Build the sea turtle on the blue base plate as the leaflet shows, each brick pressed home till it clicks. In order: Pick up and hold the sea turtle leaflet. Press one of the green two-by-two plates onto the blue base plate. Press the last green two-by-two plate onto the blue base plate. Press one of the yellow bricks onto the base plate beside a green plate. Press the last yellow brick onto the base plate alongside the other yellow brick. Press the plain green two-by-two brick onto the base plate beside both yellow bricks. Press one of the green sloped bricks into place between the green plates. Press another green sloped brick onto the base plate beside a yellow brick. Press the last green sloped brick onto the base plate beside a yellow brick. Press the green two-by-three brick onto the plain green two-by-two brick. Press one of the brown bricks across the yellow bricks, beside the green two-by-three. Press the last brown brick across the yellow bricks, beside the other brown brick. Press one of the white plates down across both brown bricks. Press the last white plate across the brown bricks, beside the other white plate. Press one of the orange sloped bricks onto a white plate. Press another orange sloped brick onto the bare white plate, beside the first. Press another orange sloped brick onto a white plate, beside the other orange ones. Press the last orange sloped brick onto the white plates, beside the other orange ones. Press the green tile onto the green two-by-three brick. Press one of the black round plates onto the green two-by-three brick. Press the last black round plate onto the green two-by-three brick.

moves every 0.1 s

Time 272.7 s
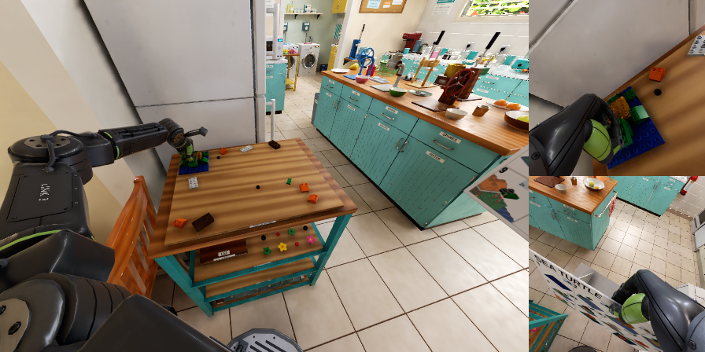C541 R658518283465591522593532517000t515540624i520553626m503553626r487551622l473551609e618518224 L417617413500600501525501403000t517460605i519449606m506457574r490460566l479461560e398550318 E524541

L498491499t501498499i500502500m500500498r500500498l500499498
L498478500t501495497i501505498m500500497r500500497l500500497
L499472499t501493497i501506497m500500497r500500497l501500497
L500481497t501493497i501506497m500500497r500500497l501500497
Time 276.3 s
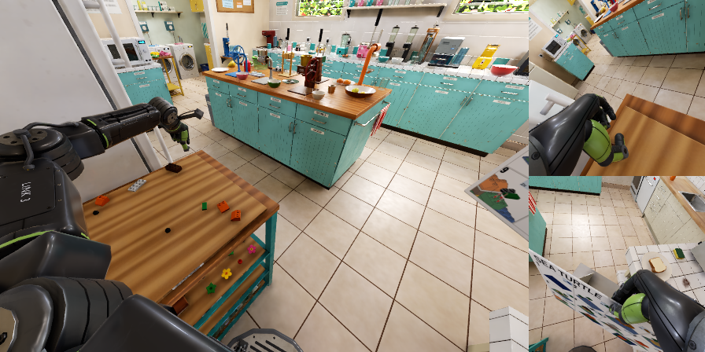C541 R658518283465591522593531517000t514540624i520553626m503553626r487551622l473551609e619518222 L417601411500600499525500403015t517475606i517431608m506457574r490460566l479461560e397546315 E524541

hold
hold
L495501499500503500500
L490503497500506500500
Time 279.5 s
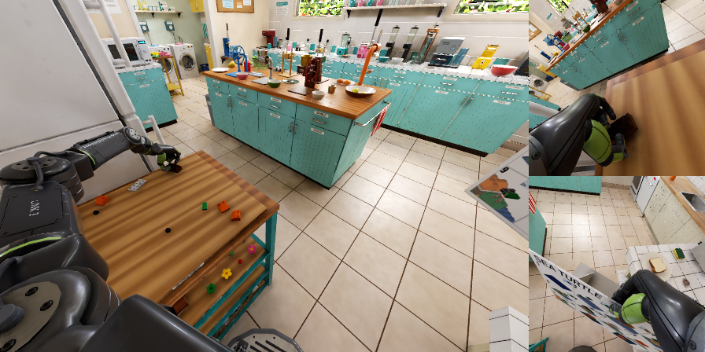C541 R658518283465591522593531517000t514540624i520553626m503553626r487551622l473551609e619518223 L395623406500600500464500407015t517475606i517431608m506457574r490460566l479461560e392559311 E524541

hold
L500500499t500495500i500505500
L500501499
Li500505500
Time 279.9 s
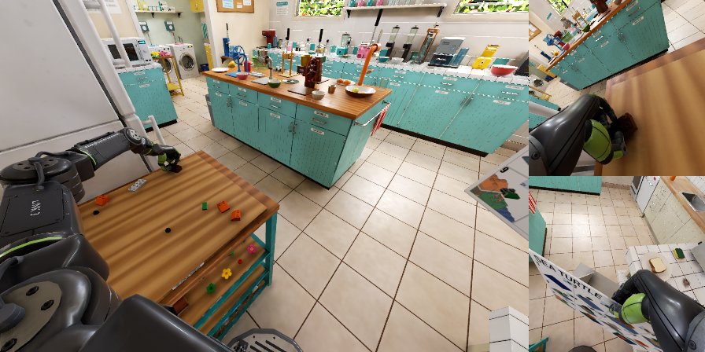C541 R658518283465591522593532517000t514540624i520553626m503553626r487551622l473551609e619518223 L395624406500600500464500407009t517471606i518436608m506457574r490460566l479461560e392559311 E524541

L500500499i500505500
Lt500503500i501505500
L500501498500500501500t500501499i500502499r500500499
Lt500497498i500503498m500500497r500500497l500500498
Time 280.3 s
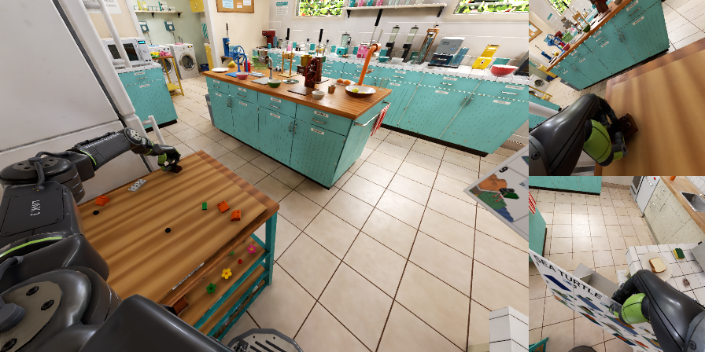C541 R658518283465591522593532517000t514540624i520553626m503553626r487551622l473551609e619518223 L395624406500600501464500407010t517472606i518438607m506457574r490460566l479461560e392559311 E524541

Ll501500497
Lt501496499i501505499m500500497r500500497
Lm500500497r500500497l501499497
Lm500500497r500500497
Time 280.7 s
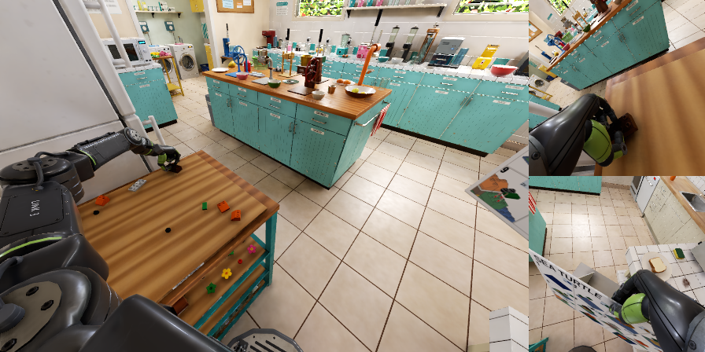C541 R658518283465591522593532517000t514540624i520553626m503553626r487551622l473551609e619518223 L395624406500600501464500407009t518471607i518437608m506457569r491460562l479460556e392559311 E524541

Lt500497498m500500497r500500497l500500498
L501499499i501505498m500500497r500500497l500500498
L504491499
L511483500m500500497r499499498l500499498
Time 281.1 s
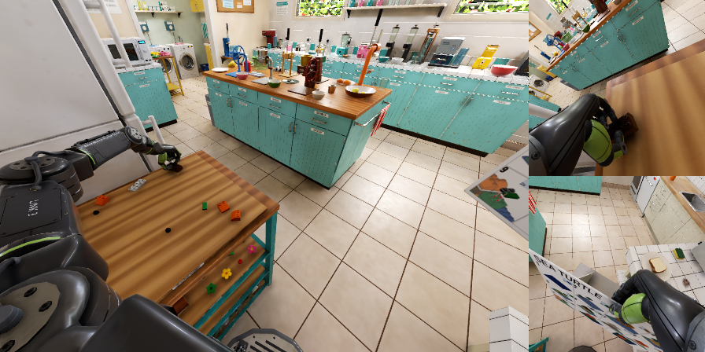C541 R658518283465591522593532517000t514540624i520553626m503553626r487551622l473551609e619518223 L396623406499600500464500407008t518470606i518437608m506456566r491460559l479460553e392558311 E524541

L525481501501499500500t500496498i501506497m500500497l500499498e497487498
L540484502501498500500
L548487503501498500500m500499498r500499499l500499499
L550490503500498500500
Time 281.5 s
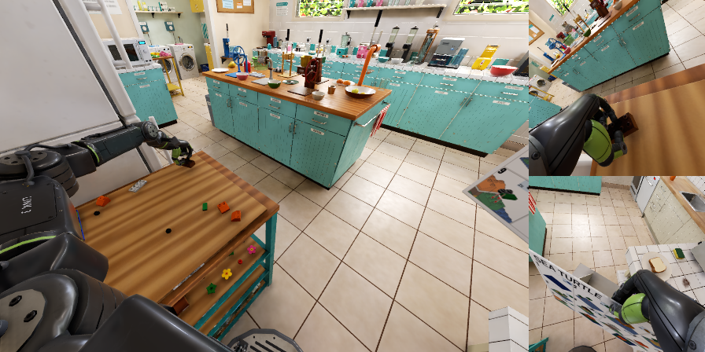C541 R658519283465591522593532517000t514540624i520553626m503553626r487551622l473551609e619518222 L414617408499600501466501406008t518470607i518437608m506456563r490459557l478459552e392555311 E524541

L550490503500498500500
L550490503500498500500i501506498m500499500r500499499
L548491503500497500500e516491513
L549490503e519490515
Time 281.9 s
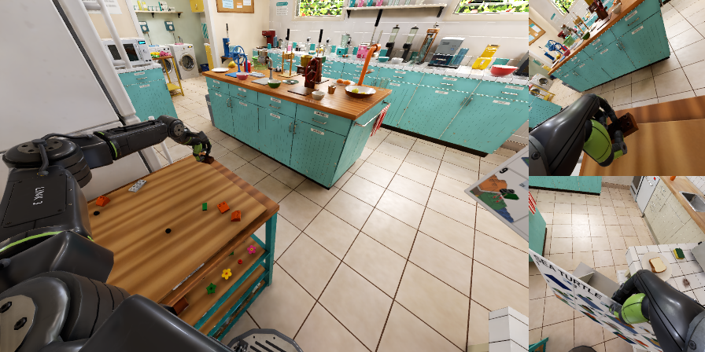C541 R658519283465591522593532517000t514540624i520553626m503553626r487551622l473551609e619518222 L433613409499600501469501405009t518470606i518437608m506455563r490458556l478459551e397552316 E524541

L549490503501498499500e521490516
L549490503501498499500
L549490503500498500500
L549491503500498500500
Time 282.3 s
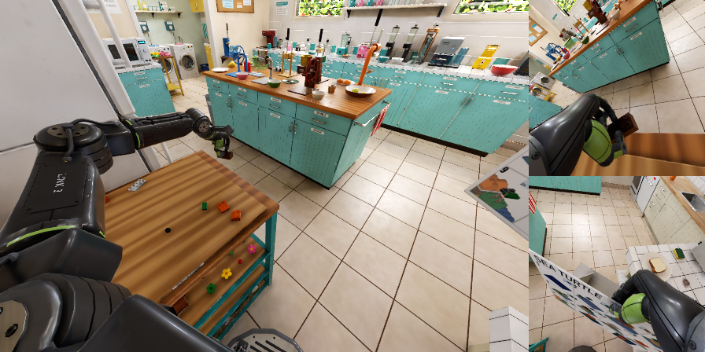C541 R658518283465591522593532517000t514540624i520553626m503553626r487551622l473551609e619518222 L454609411499600502472501404009t518470606i518437609m506455563r490458556l478459551e407547323 E524541

L549491503501497499500
L548491503
L548491503500498500500e537493515
L547491503500498500500e540491514
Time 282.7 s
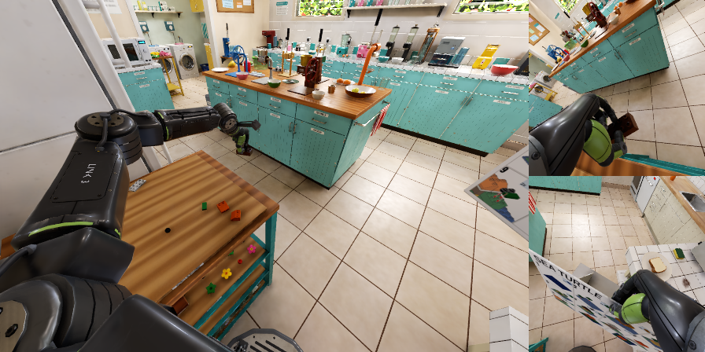C541 R658518283465591522593532517000t514540624i520553626m503553626r487551622l473551609e618518222 L478605413499600502475502403009t518470606i518437609m506455563r490458556l478459551e421544329 E524541

L546490503501498500500e539496512
L543491503501498500500e538497509
L535494502e534498507
L525494501500499500500e526499504
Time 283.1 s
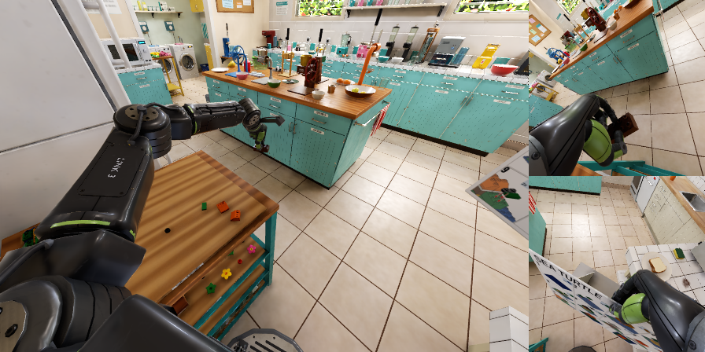C541 R658518283465591522593532517000t514540624i520553626m503553626r487551622l473551609e618518222 L495602414499600503478503403009t518470606i518437609m506455563r490458556l478459551e436542333 E524541

L512497500e514503502
L503498499e507502502
hold
hold
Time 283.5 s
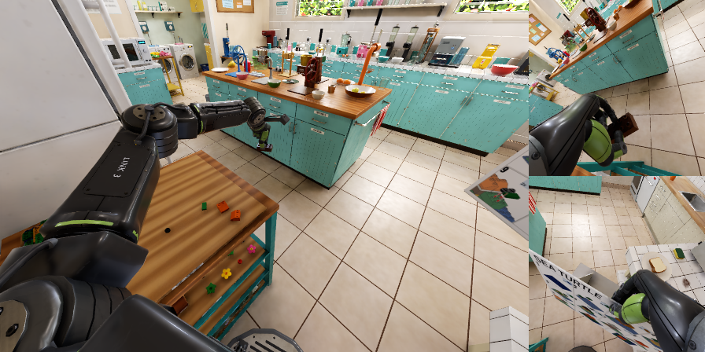C541 R658518283465591522593532517000t514540624i520553626m503553626r487551622l473551609e618518222 L498602414499600503478502402009t518470606i518437609m506455563r490458556l478459551e439542333 E524541

hold
hold
hold
L497499500
hold
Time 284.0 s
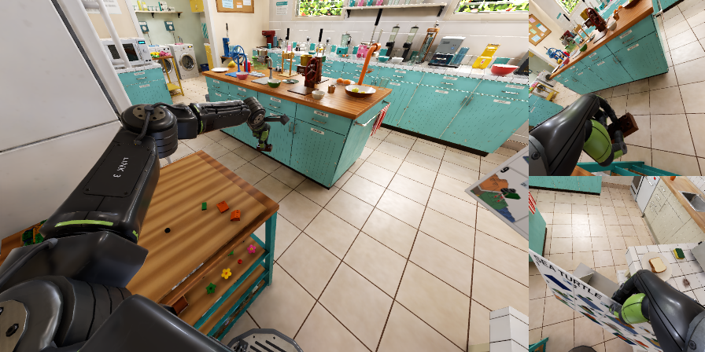C541 R658518283465591522593532517000t514540624i520553626m503553626r487551622l473551609e618518222 L497602414499600503478502402009t518470606i518437609m506455563r490458556l478459551e439542333 E524541

hold
hold
B500500502
B500500509
B499501519
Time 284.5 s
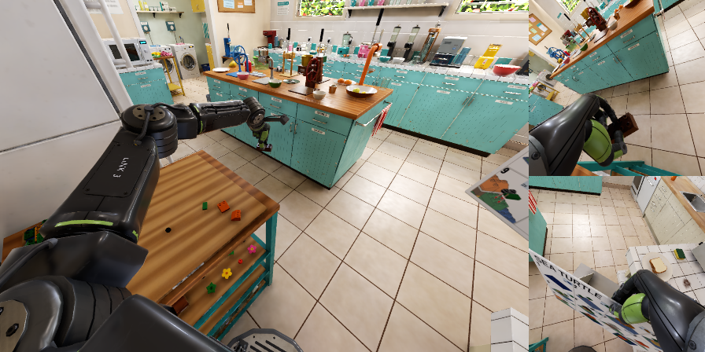C541 R658518283465591522593532517000t514540624i520553626m503553626r487551622l473551609e618518223 L497602414499600503478502402009t518470606i518437609m506455563r490458556l478459551e438543333 E524541

Rt501518493i500484493m501498499 B499501528
B498501537
B498502546
Ri497487494 Li501507496r500499499 B498502555
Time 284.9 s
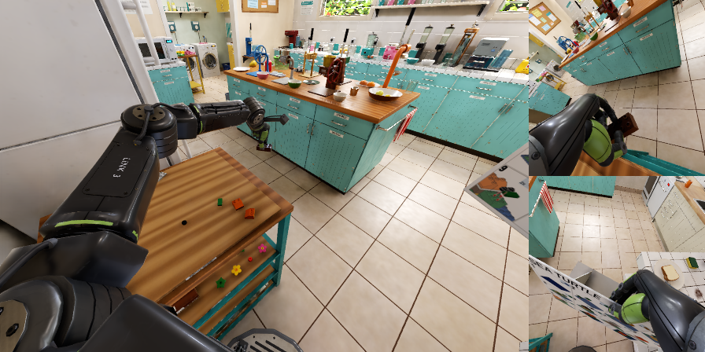C541 R658518283465591522593532517000t515539625i523552626m504553626r487552622l473551609e618518222 L497602414499600503478502402009t518470606i518437609m506455563r490458556l478459551e439543334 E524541

Ri497489495m500499500 B498502561
B497502567
Ri498487494 B497503572
B497503576
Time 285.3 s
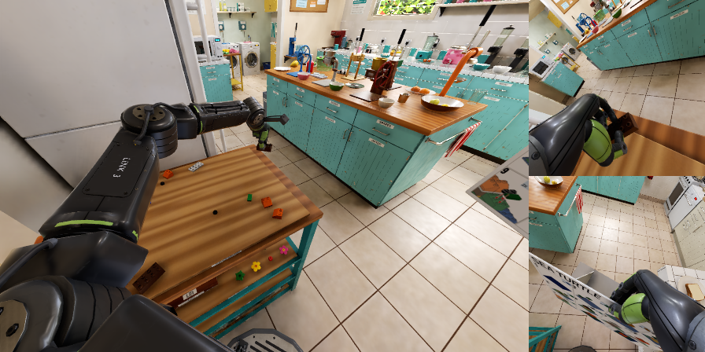C541 R658518283465591522593532517000t515540625i523553626m504554626r487552622l473551609e618518226 L497602414499600503478502402009t518470607i518437608m506455563r490457556l478459551e435543332 E524541

B497503579
B497503580
B497503581
B497503580
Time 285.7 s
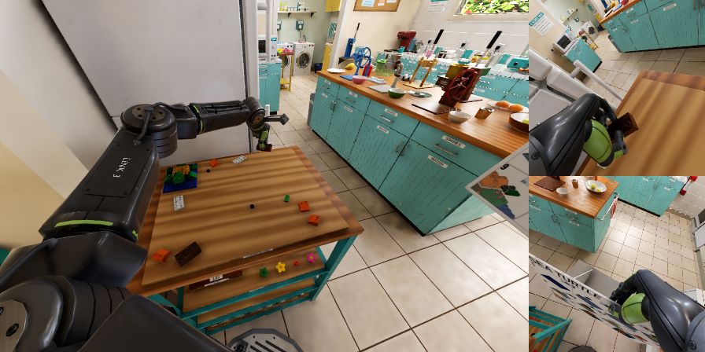C541 R658518283465591522593532517000t515539625i523552625m504554626r487552622l473551609e618518226 L497602414499600503478502402009t518470607i518437608m506455563r490457556l478459551e435543332 E524541

B497503579
B497502576
B497502571
Rt502519493m500498499 B497502565
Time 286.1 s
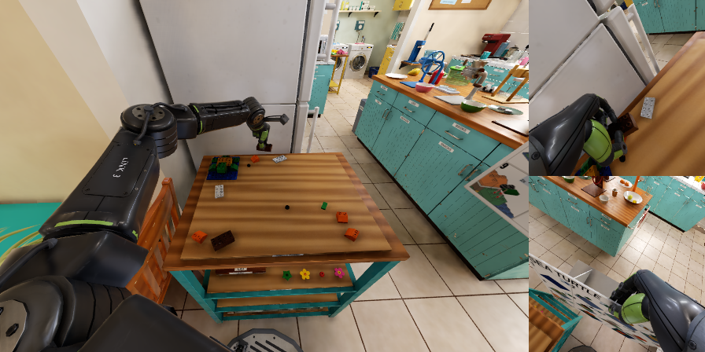C541 R658518283465591522593532517000t515539625i523552625m504554626r487552622l473551609e618518222 L497602414499600503478502402009t518470607i518437608m506455563r490457556l478459551e439542333 E524541

B498503560
B498502552
Lt499497499 B498502544
B499501535
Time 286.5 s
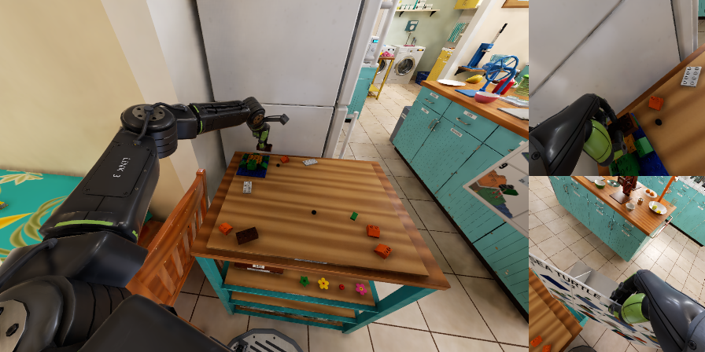C541 R658518283465591522593532517000t515540625i523552625m504553626r487552622l473551609e618518222 L497602414499600503478502402009t518470607i518438608m506455563r490457556l478459551e439543333 E524541

B499501527
B499500517
hold
hold
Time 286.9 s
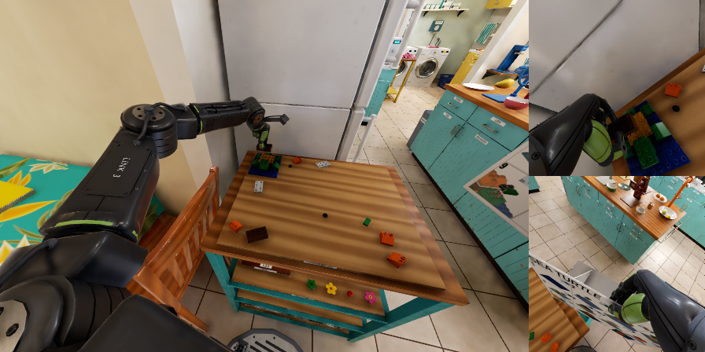C541 R658518283465591522593532517000t515540625i523552625m504553626r487552622l473551609e618518222 L497602414499600503478502402009t517471607i518438608m506455563r490457556l478459551e439543333 E524541

hold
L499499499
hold
Rt501519492i497486494r501496498
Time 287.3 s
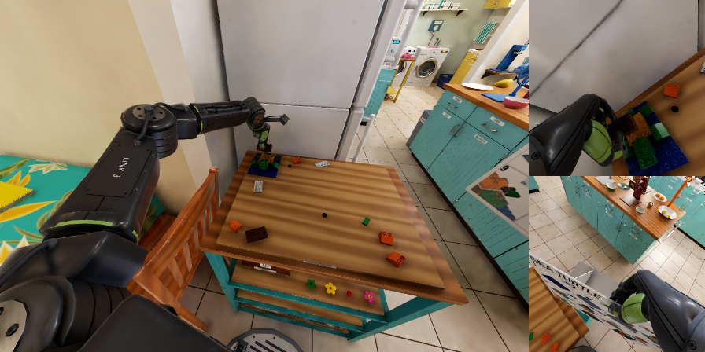C541 R658518283465591522593532517000t516540625i523552626m504553626r487552622l473551609e618518222 L497602414499600503478502402009t517471607i518438608m506455563r490457556l478459551e439543334 E524541

hold
hold
L502507498
L504515498500501499500
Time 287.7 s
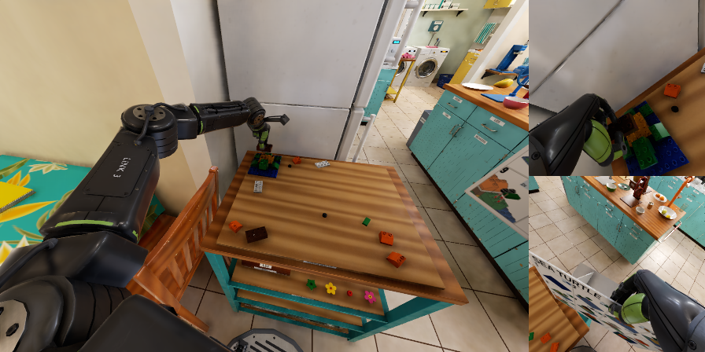C541 R658518283465591522593532517000t515540624i522553626m504553626r487551621l473551609e618518222 L498603414499600503478503402009t517471607i518438608m506455563r490457556l478459551e439543334 E524541

L503516498t499496497i501506498
L500510499
L499505499
Lt500497498i501505498m500500501r500500501
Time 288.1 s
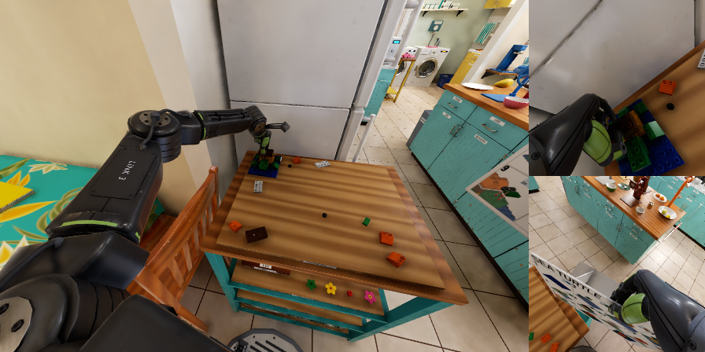C541 R658518283465591522593532517000t515540625i522553626m504553626r487551621l473551609e618518222 L499608414500600503477502403008t517470607i518438608m506455563r490457556l478459551e440546334 E524541

Lt500498498i501504498m500501502r500501502l500500501
Lt500498499m500501503r500501503l501501502
L499499499m500501503l501501502
L499503500m500500503r500500502l501501502
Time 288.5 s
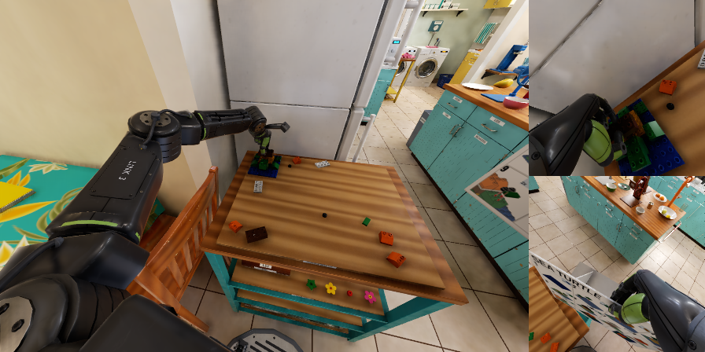C541 R658518283465591522593532517000t515540624i522553626m504553626r487551621l473551609e618518222 L499608414500600503477503403008t517470607i518438608m506456565r490458558l479459553e440546334 E524541

L498507501499501500500
L498511500
L498513499
L499511499
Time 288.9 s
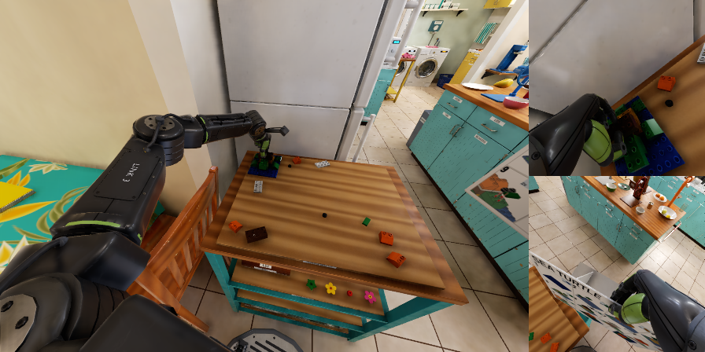C541 R658518283465591522593532517000t515540624i522553626m504553626r487551621l473551609e618518222 L499613414500600502476501403008t517470607i518438608m506456567r490458560l479460554e441549334 E524541

L499506500
L499503499
Rt502519493i497485494m500497499r501497499 L498501498
L498500498
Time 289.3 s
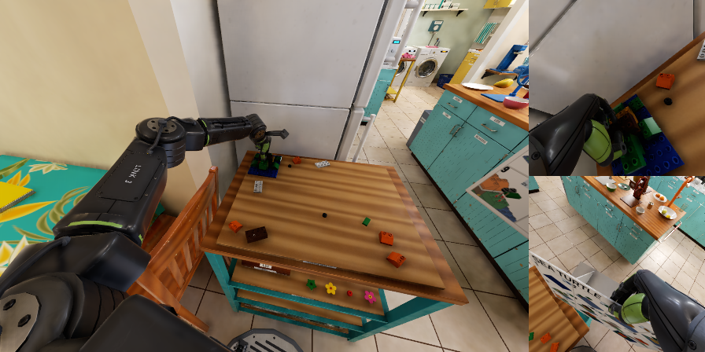C541 R658518283465591522593532517000t515540625i521553626m504553626r487551621l473551609e618518222 L499615414500600502476502403008t517470607i518438608m506456568r490458560l479460554e441550334 E524541

L498500499
hold
L499500499
L499500499
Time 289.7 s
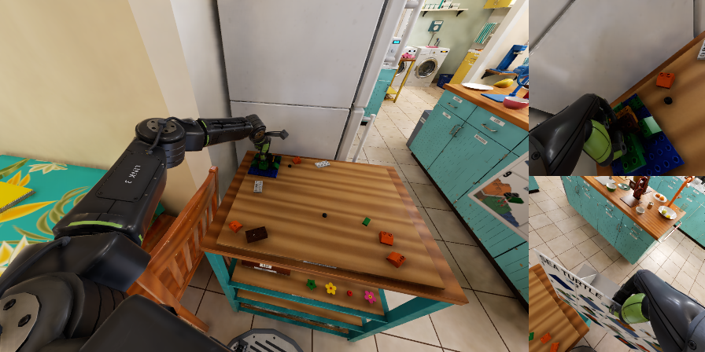C541 R658518283465591522593532517000t514540625i518553626m504553626r488550621l473551609e618518222 L499616414500600502476502403008t517470607i518438608m506456568r490458560l479460554e441550334 E524541

L499501499
hold
hold
Li500503499
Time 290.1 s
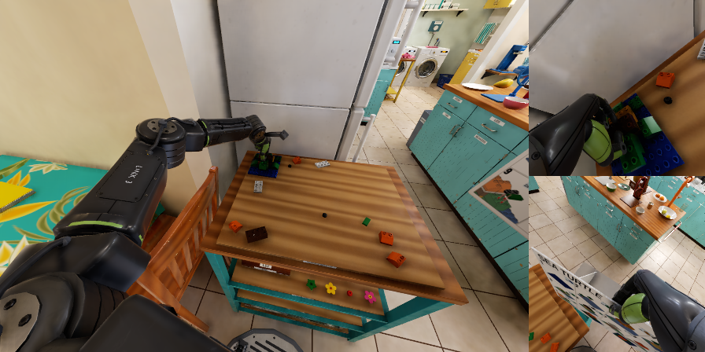C541 R658518283465591522593532517000t514539625i518553626m504553626r488550621l473551609e618518222 L499616414500600502476502403008t517470607i518438608m506456568r490458560l479460554e441550335 E524541

L499498499t500499500i500501500
L499496499t500501500i500499500
L499493499t500504501i500497500
L498494499t500506501i500494500
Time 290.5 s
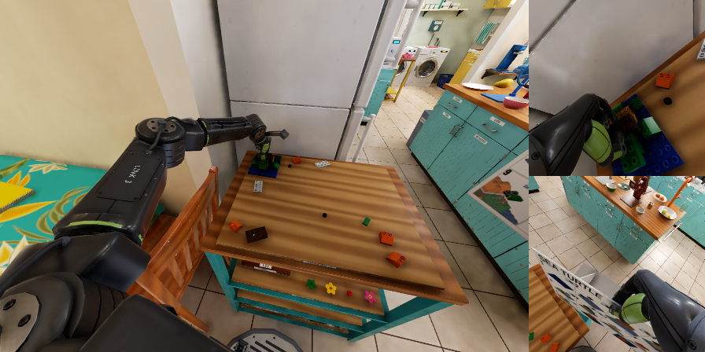C541 R658518283465591522593532517000t514539625i518553626m504553626r488550621l473551609e618518222 L499615414500600502476502403008t517470607i518438608m506456568r490458560l479460554e441550334 E524541

Lt500504500i499494500m500501503r500500502l500500502
Lt500501499m500501505r500500503l500502503
Rt504520492i502485493r500499500 Lm500500505r499500503
Lt501494499i501506500m500500504r500502505l500500504
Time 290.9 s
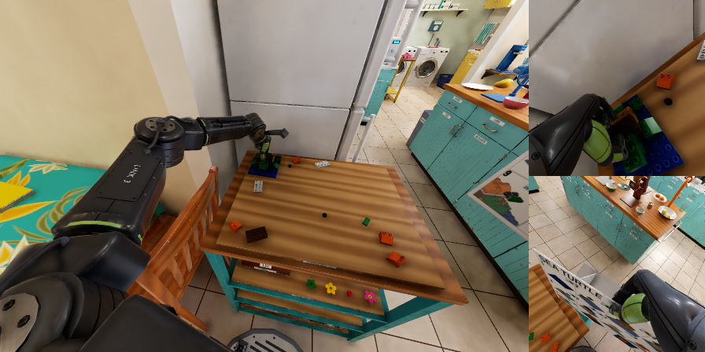C541 R658518283465591522593532517000t514539625i518553626m504552626r488550621l473551609e618518222 L499614414500600502476502403016t517475607i517431608m506456572r490458562l479462557e441549334 E524541

L499499499499500499500i501506499
L499498498498500499500i501506499
L499498498i500505500
Li501505500
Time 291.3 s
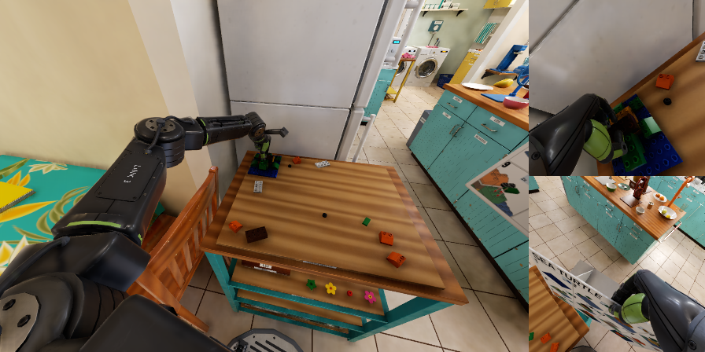C541 R658518283465591522593532517000t515539625i520552625m504553626r487551622l473551609e618518222 L499614414500600500476500403006t518469607i518439608m506457574r490460566l479461560e441550334 E524541

Lt500498500i501505500
Lt500497500i501505500
Lt500496500i500505500
Lt500496500i500505500
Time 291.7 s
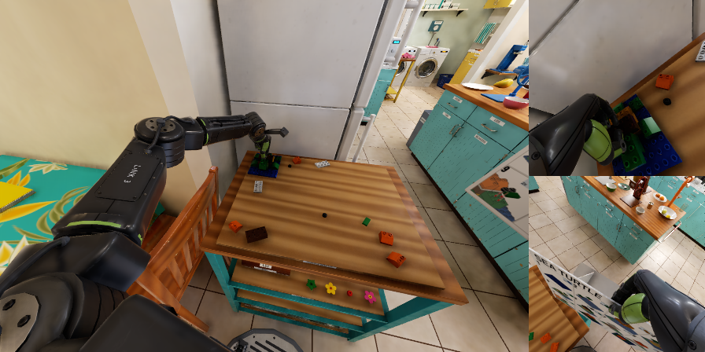C541 R658518283465591522593532517000t515540625i520553625m504553626r487551622l473551609e618518222 L499614414500600500476500403000t518466607i519445608m506457574r490460566l479461560e441550334 E524541

Lt500496500i500504500
hold
Lt499497500
L499502499t499496500
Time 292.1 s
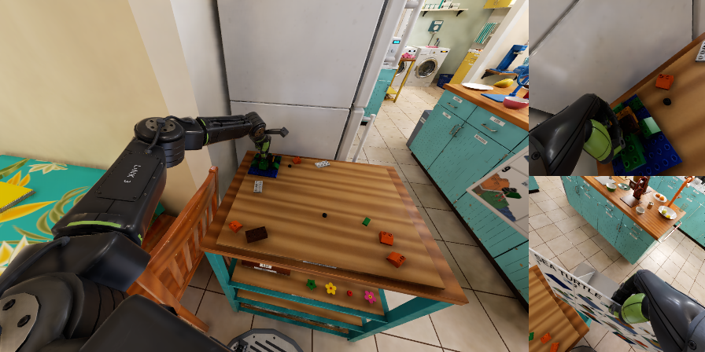C541 R658518283465591522593532517000t515540625i520553625m504553626r487551622l473551609e618518222 L499614414500600500476500403000t518463607i519448608m506457574r490460566l479461560e441550334 E524541

L499505499t500496499
L499506499t500499499i500501499
L498506499t501498498i501503498m500500498r500499498l500500498
L498509499t501495497i501505497m500500497r500500497
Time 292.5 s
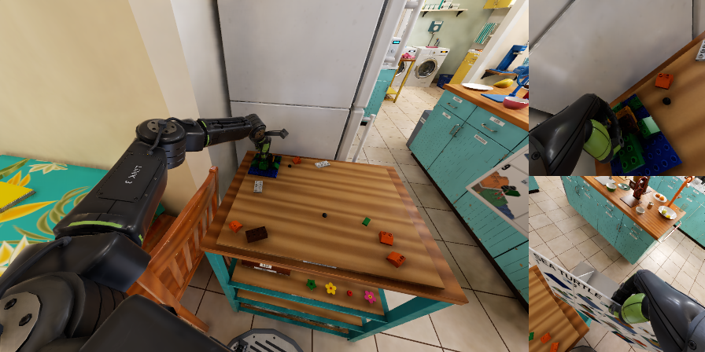C541 R658518283465591522593532517000t515540625i520553625m504553626r487551622l473551609e618518222 L499616414501600501476501403000t517461606i519449607m506457574r490460566l479461560e441551335 E524541

Ri500486494r500497499 L498511498t501492496i501507496m500500497l501500497
L498513498i501507497m500500497r500500497
L498516498m500500497r500500497l501499498
L498517498m500500497r500500497l500500498
